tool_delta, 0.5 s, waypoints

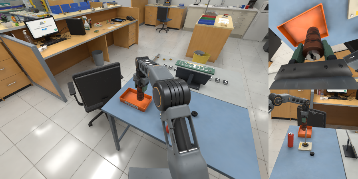R 45 523 594, -1 100 0, 74 0 -67, 53. Base. Camera 694, 0 67 74, 100 0 0

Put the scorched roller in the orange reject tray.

R507496551500500500527
